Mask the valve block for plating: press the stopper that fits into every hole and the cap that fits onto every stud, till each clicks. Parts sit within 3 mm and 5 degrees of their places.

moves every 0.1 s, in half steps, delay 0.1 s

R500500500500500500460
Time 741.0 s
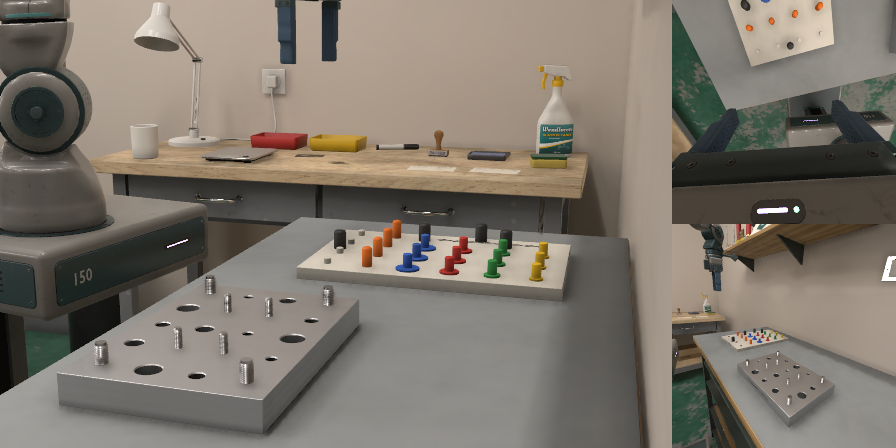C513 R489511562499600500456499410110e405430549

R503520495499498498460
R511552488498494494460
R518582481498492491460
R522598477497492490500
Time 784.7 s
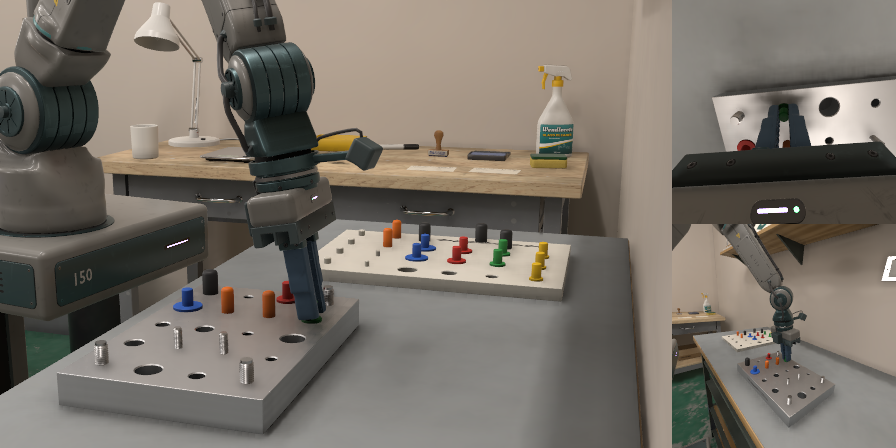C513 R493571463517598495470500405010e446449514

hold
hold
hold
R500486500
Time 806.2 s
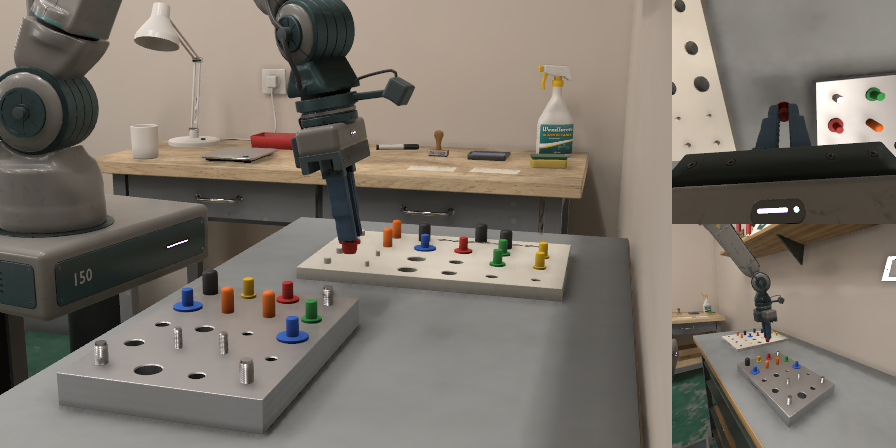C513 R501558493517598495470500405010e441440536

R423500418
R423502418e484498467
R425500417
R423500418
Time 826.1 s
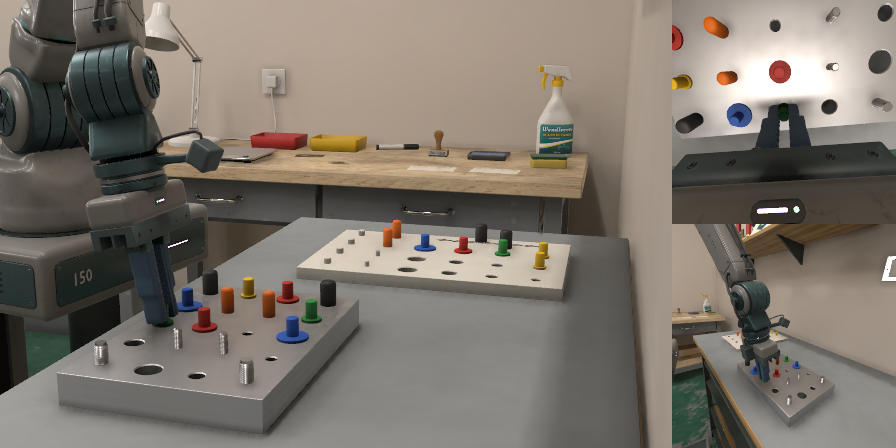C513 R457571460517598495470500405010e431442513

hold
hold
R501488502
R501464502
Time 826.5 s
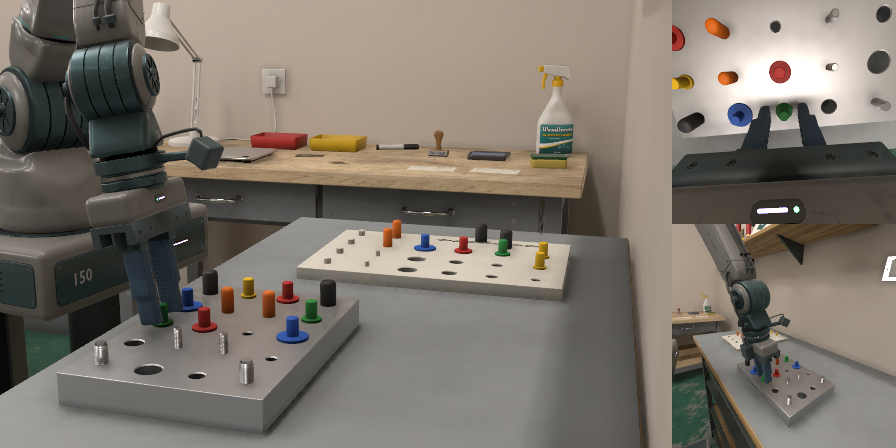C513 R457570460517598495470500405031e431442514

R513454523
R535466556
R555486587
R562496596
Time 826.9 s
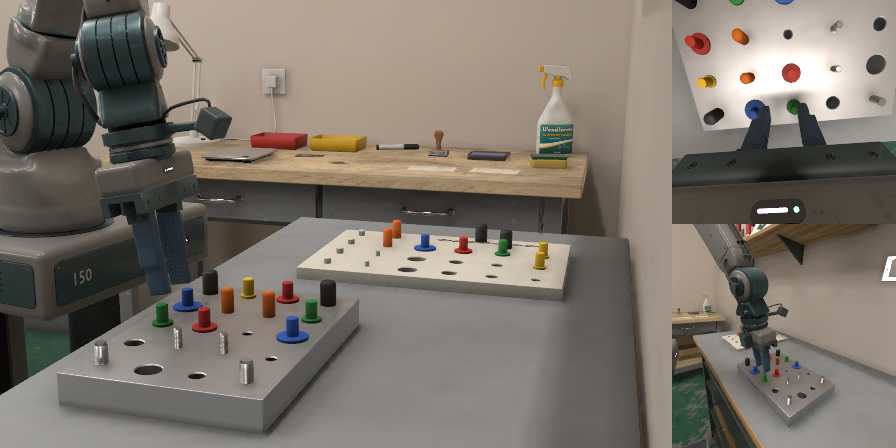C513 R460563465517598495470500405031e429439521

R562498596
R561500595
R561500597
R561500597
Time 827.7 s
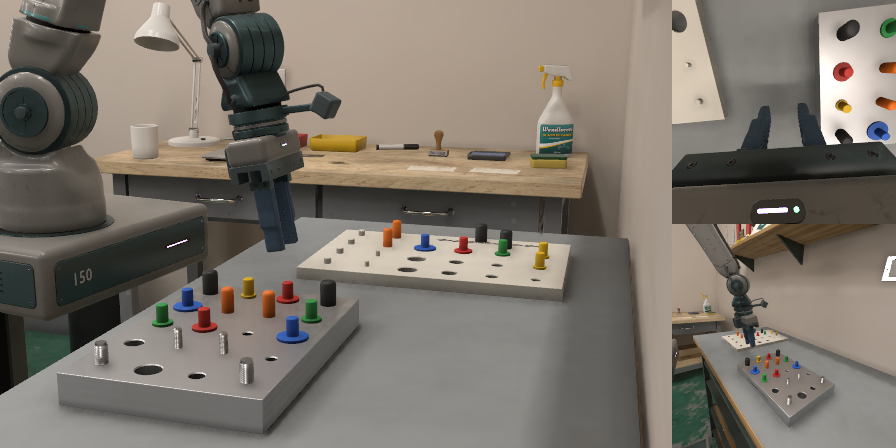C513 R485563504516598494470499405031e432436541

R561500597
R561500597
R562500596
R561500595502500499500
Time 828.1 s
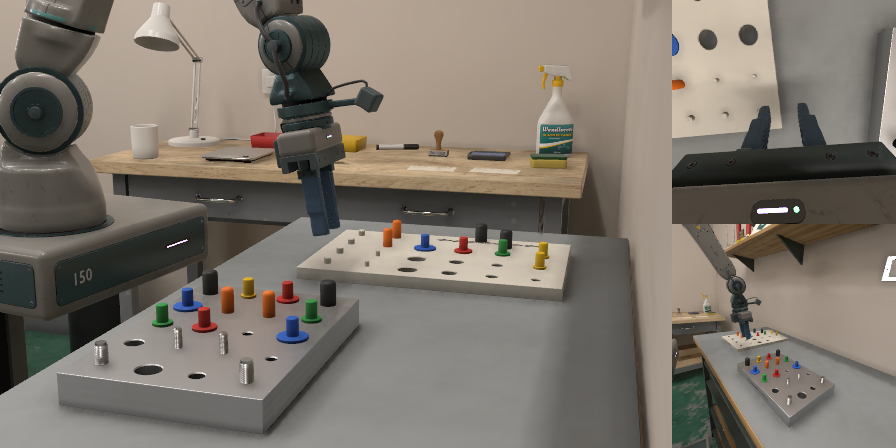C513 R497563524516599494470499405031e436437550

R560500596
R560500596
R556502588e527520550
R546508573e528522544
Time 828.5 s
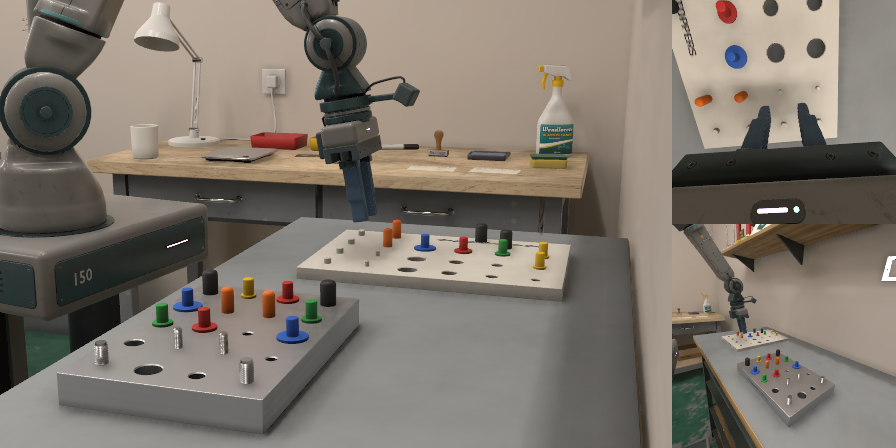C513 R508563541516598494470500405031e442440560

R532510549e521518529
R513506523e510508512
Re503502503
hold
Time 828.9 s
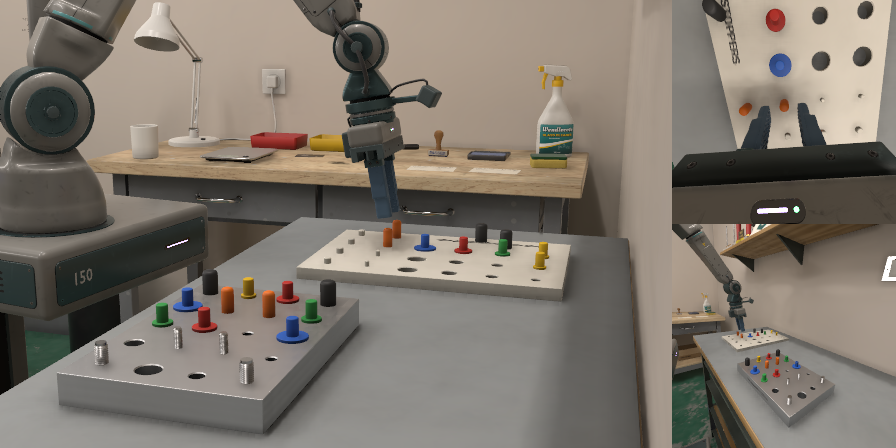C513 R517564554516598494470499405031e446444566

hold
R500518500
R500534500
R500544500
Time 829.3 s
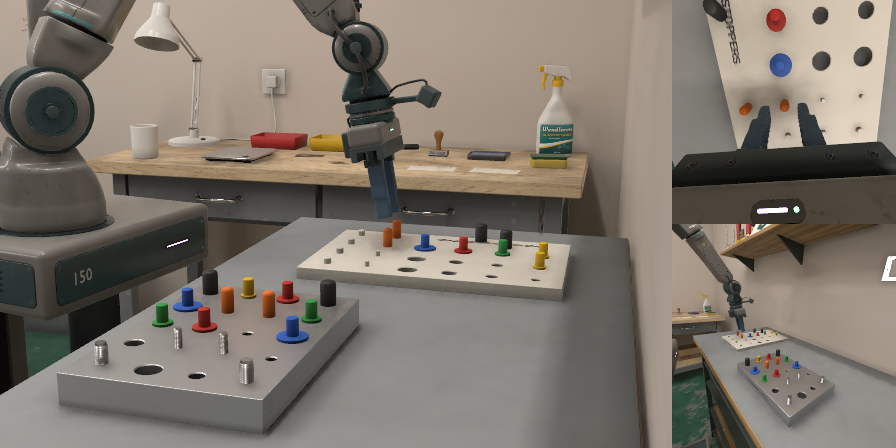C513 R517565554517598494470500405031e446444566

R500538500
R497522500
R499508498
hold
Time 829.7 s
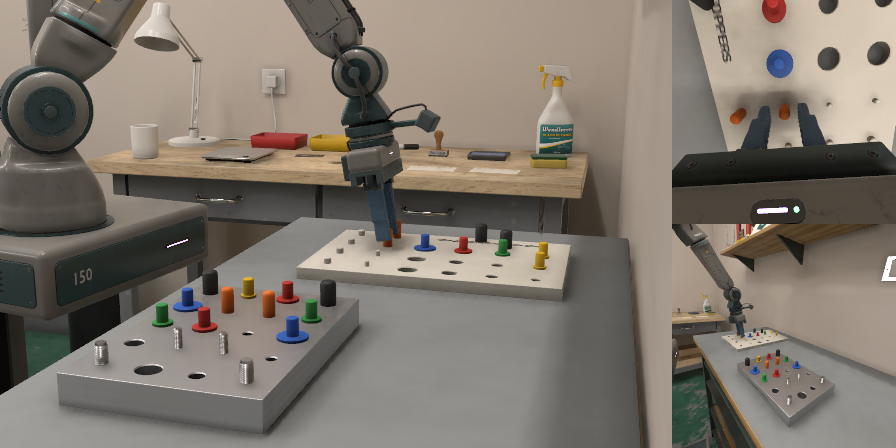C513 R517573554516598494470500405031e451447567

hold
R501500502500500500469
hold
hold
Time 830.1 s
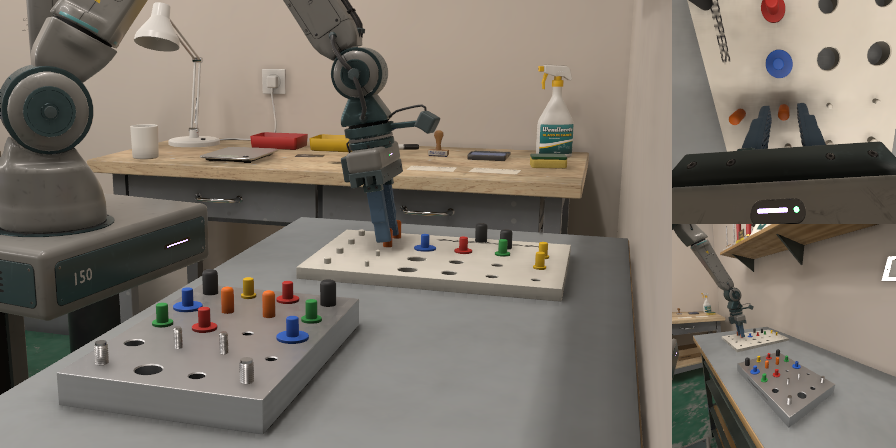C513 R517573554517598494470500405017e451447567

hold
R499494498
R499472498
R497448493
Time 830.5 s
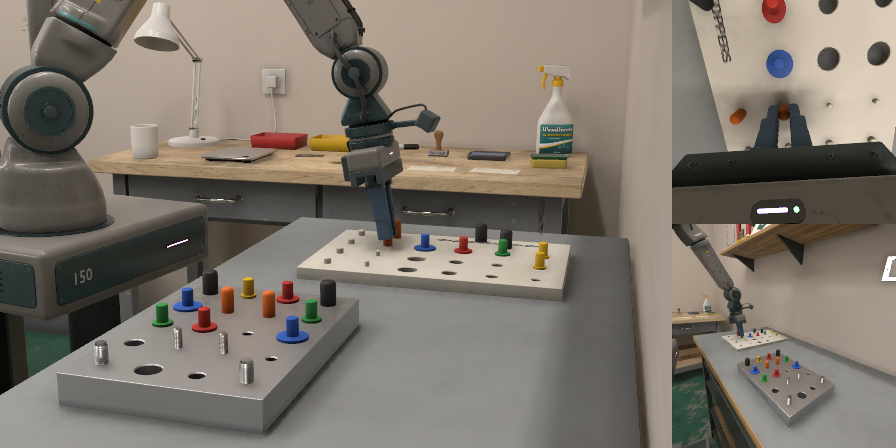C513 R517572554517598494470500405012e451447567

R487438464
R475448430
R466470404
R463488396
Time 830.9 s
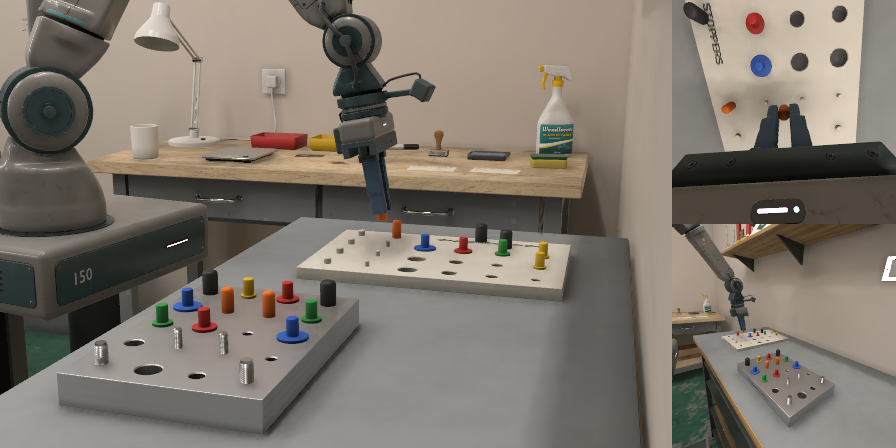C513 R513561545517598495470500405012e443442562

R461498395
R460500393
R460500391
R462500392
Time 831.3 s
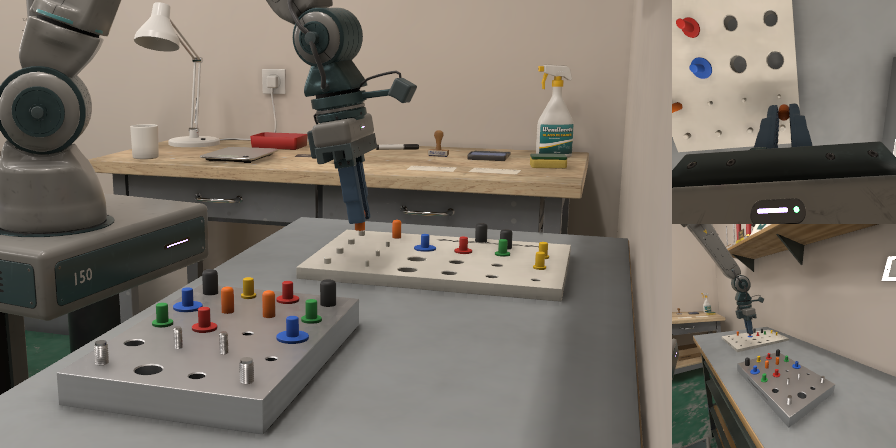C513 R505560523517598495470500405012e440439551

R460502393e499500460
R460500393
R460500393
R462500392
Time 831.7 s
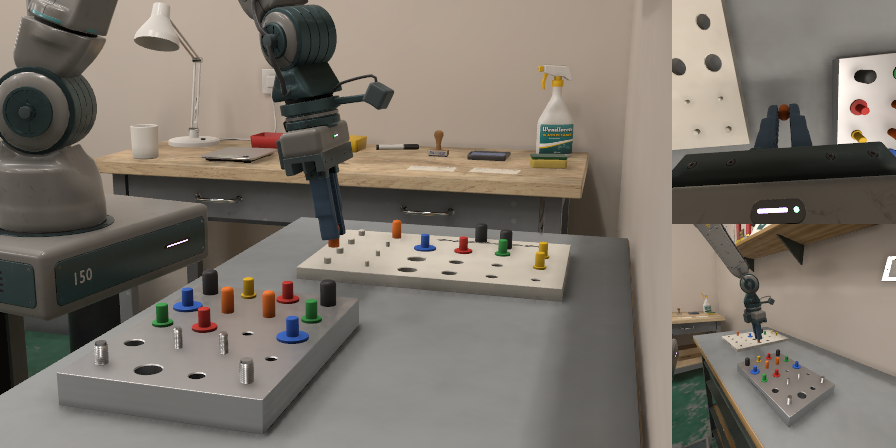C513 R497560502517598495470500405012e439438542

R460500393
R460500393
R460500393
R460500393
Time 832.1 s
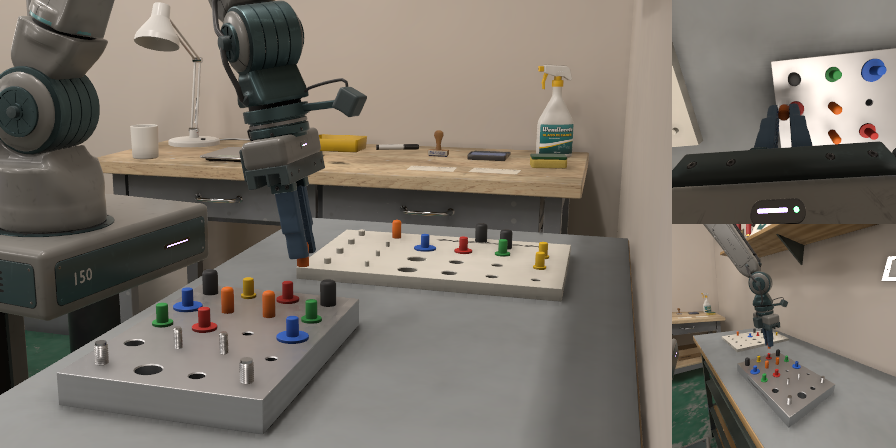C513 R489560480517598495470501405012e439440531

R463500394498500501500
R461500395
R460500393
R460500396e507526445
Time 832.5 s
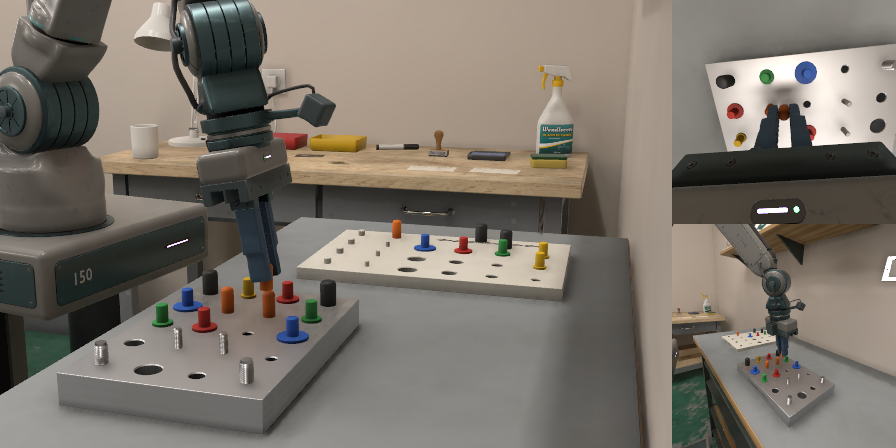C513 R482560461516599495470500405012e440443520

R465504410
R476508429
R484506459
hold
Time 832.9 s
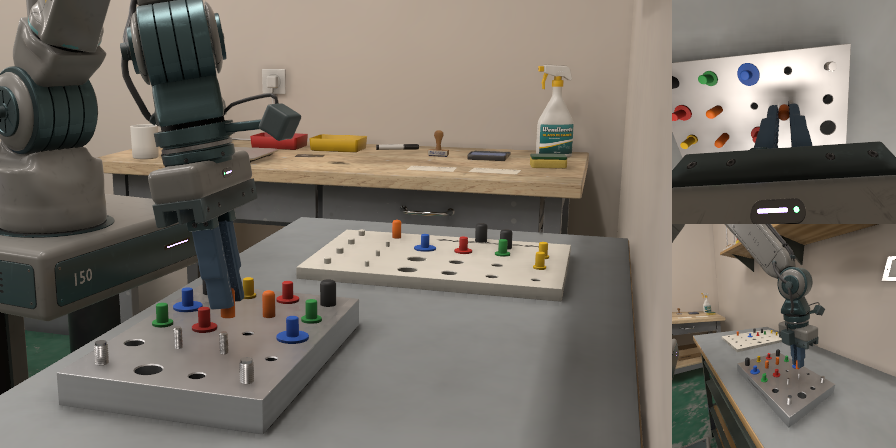C513 R475561441516599495470500405012e441448509

hold
hold
R502506499
R502516499
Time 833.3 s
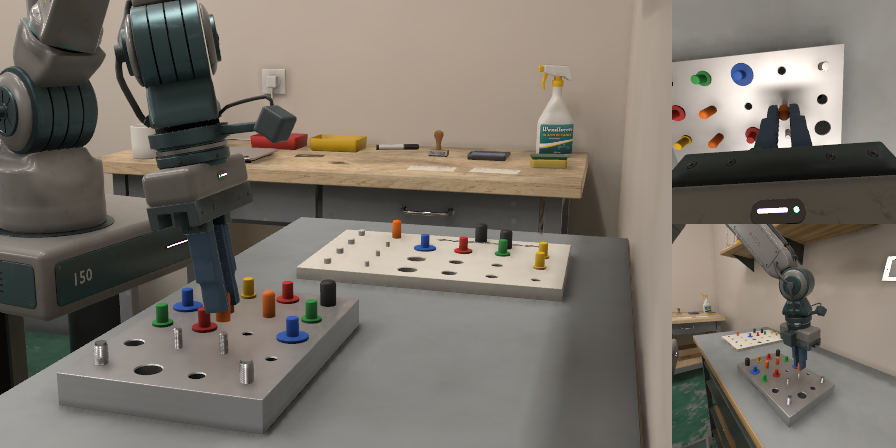C513 R474562440516598495470500405012e441449508

R500526500
R500534500
R500532500
R500528500
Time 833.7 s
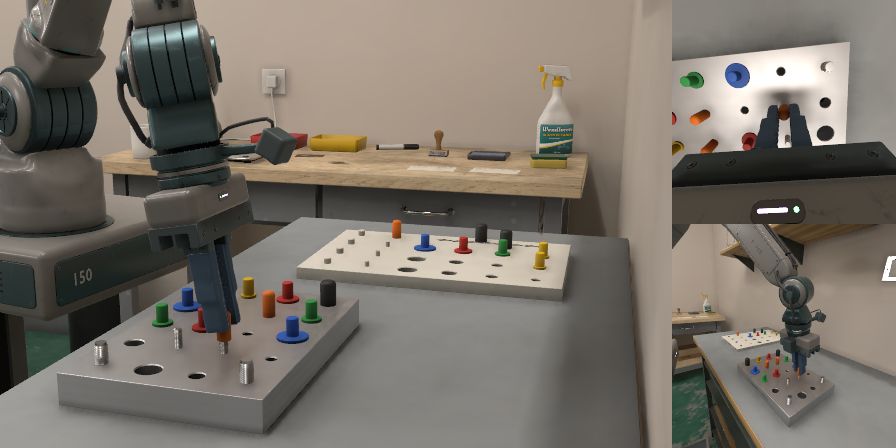C513 R474567440516599495470500405012e442451506

R501522502
R501516502
R503516500
hold
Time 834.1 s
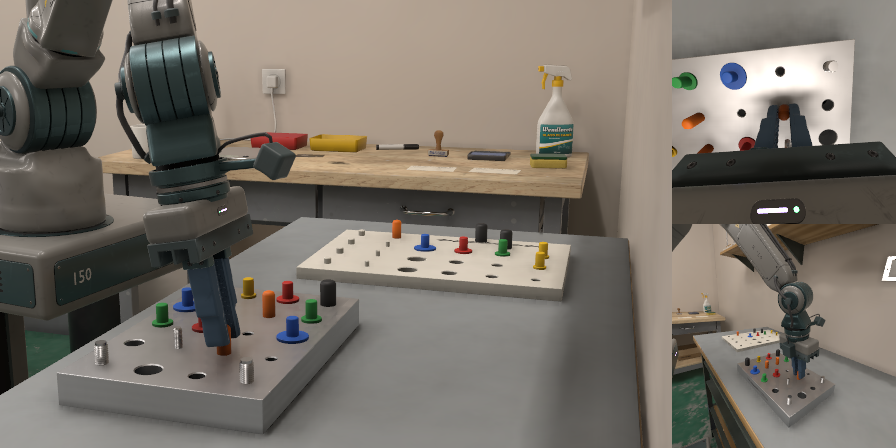C513 R474569440517598495470500405012e443452504

R501506502
R501498502
R501496502
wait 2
R501496502500500500519
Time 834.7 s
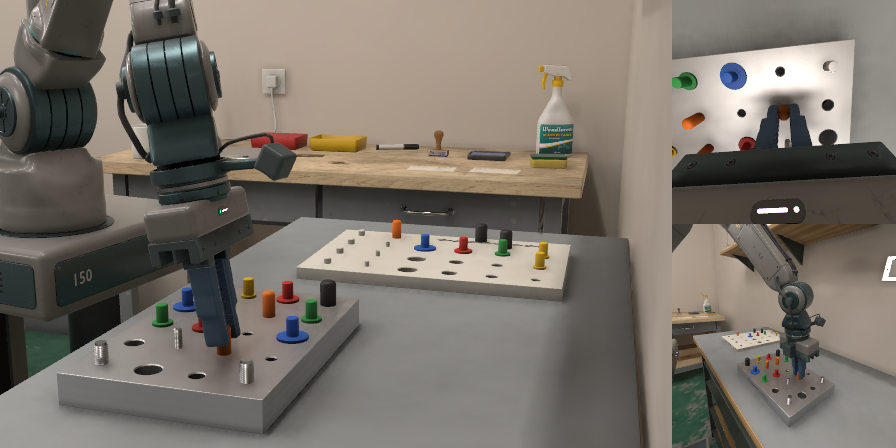C513 R474569440517598495470500405012e442452504

hold
hold
hold
R500486500
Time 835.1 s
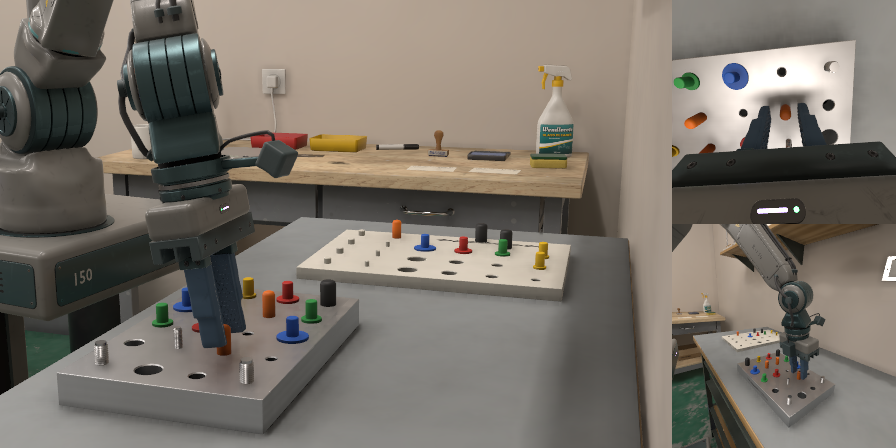C513 R475569441517598495470500405031e442452505

R501464502
R521458519
R549474548
R575494571
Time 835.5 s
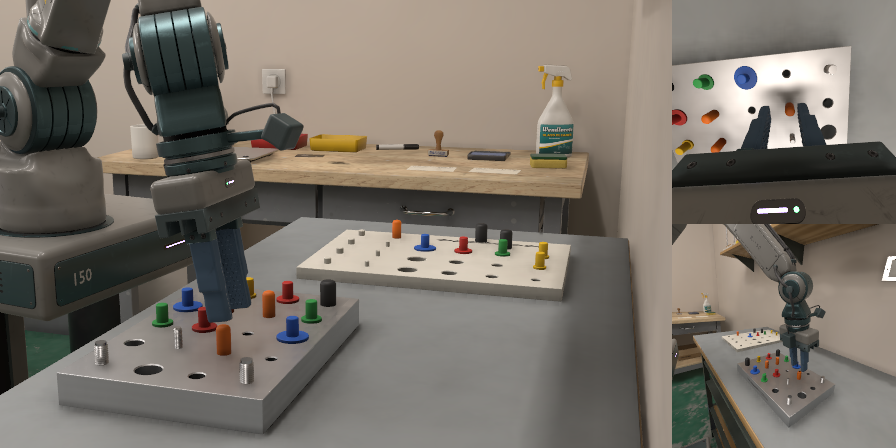C513 R476563442517598495470500405031e441449508

R584500579
R584500579e535498549
R583500580e535500549
R583500580e532504546
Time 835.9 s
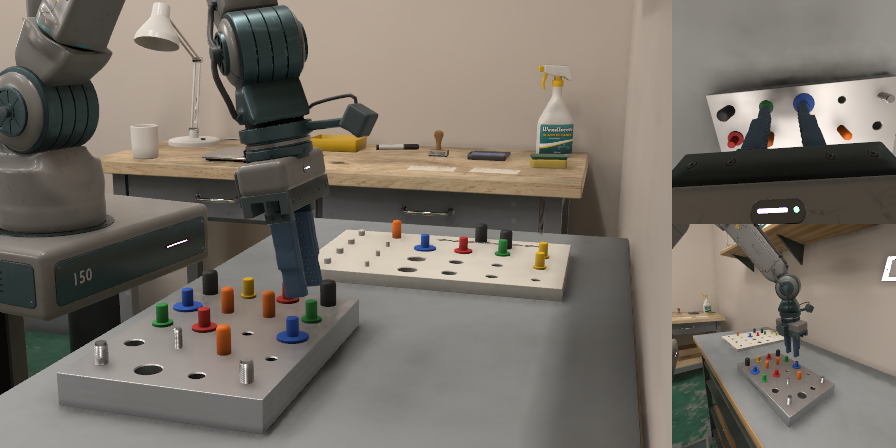C513 R494562459516599495470500405031e447448517

R581500578e531506545
R583500577e531508545
R584500579e532512543
R583500580e532514543
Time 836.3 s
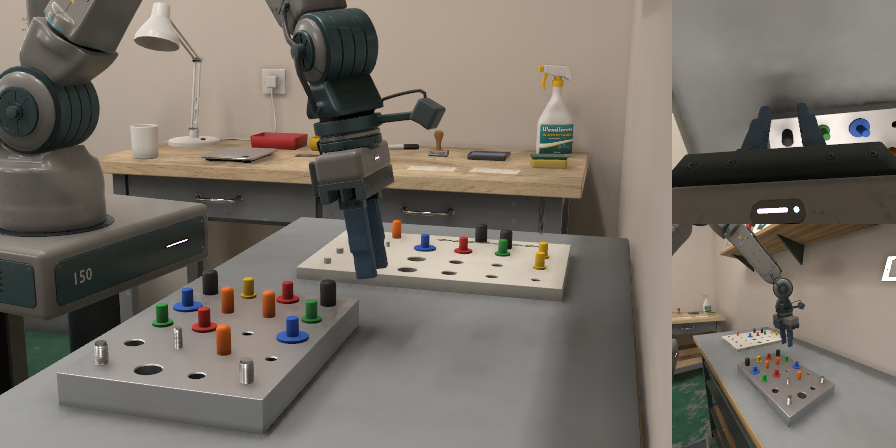C513 R509562473516599494470500405031e454449527

R583498580e532516543
R583500580e534520542
R583502577e535522544
R581500578e535524544
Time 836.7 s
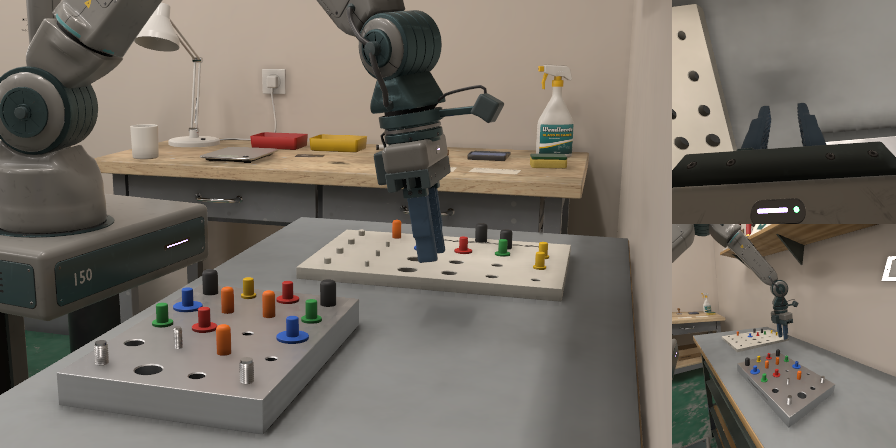C513 R528562491516599494470499405031e461453536

R581500578502498499500e534528542
R581500578
R583500577
R583498580
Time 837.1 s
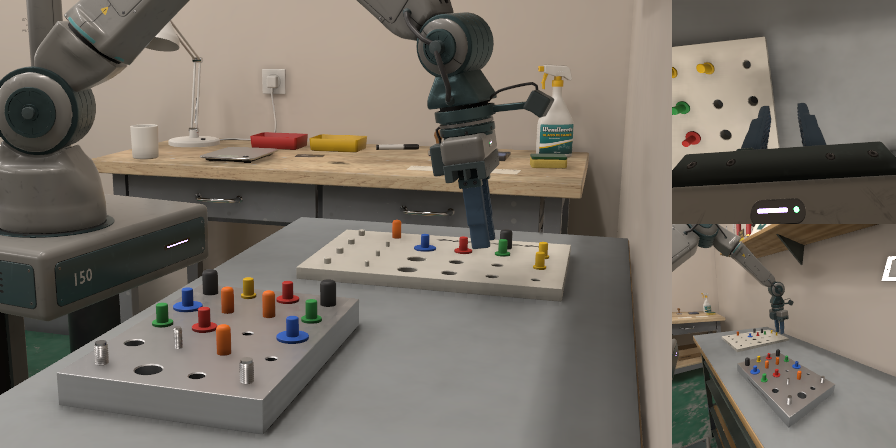C513 R545562507516599495470500405031e468459545

R583500580
R575504570
R562512558
R541514539
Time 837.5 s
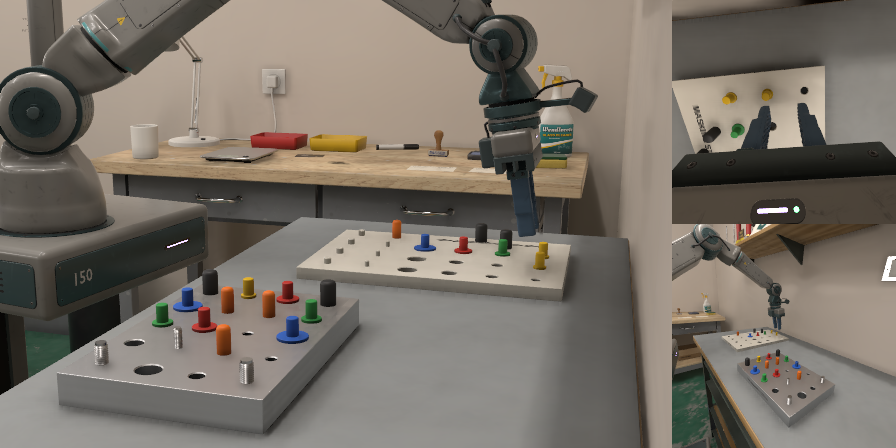C513 R561563522516599495470500405031e476467552

R518508519
hold
hold
hold
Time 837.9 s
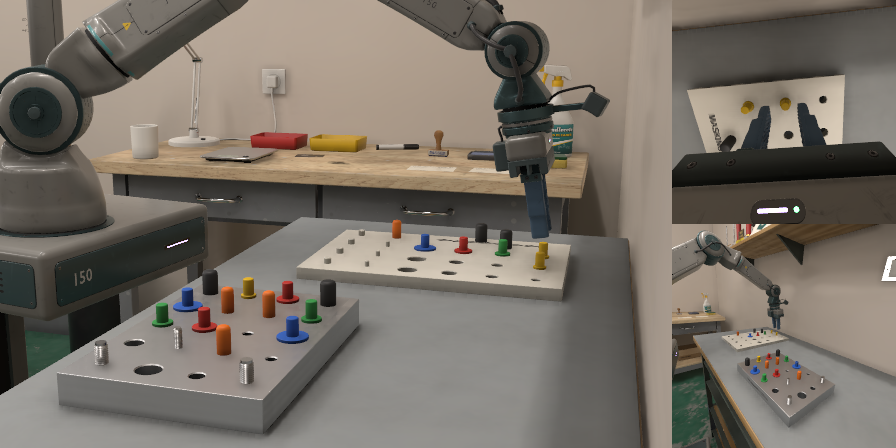C513 R565564526516599495470500405031e479471554

hold
R499524498
R500546500
R500554500
R502540499
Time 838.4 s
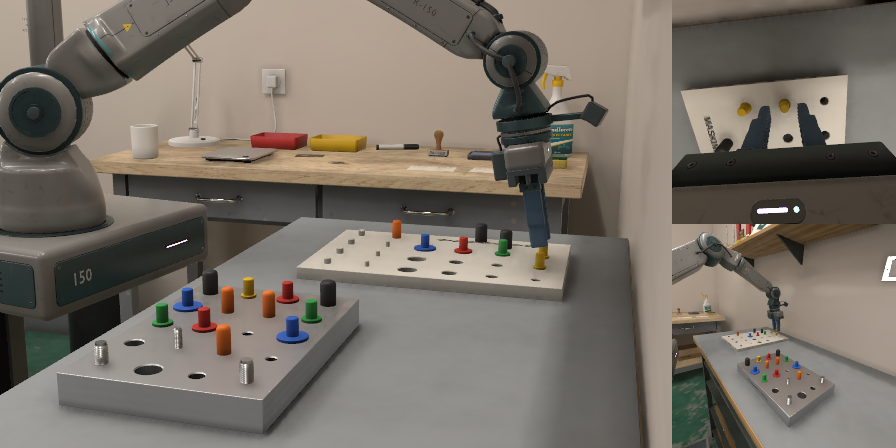C513 R565569525516599495470500405031e480473553

R499522498
hold
hold
hold
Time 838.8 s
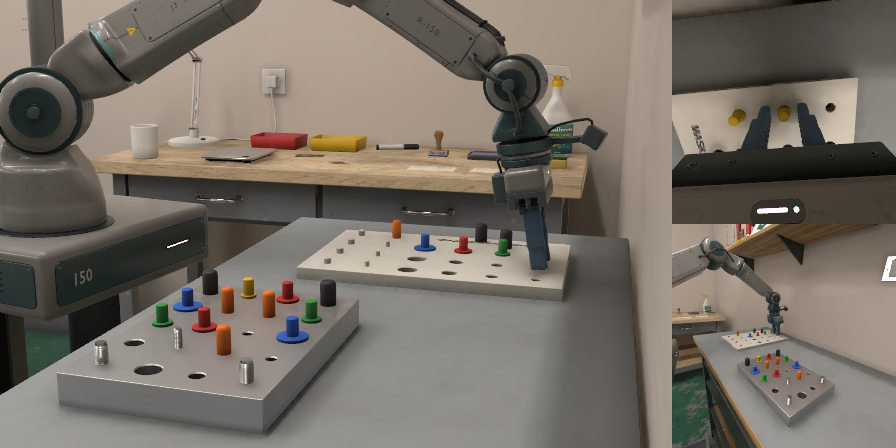C513 R565574525516599495470500405031e481475553

R500500500500500500469
hold
hold
hold
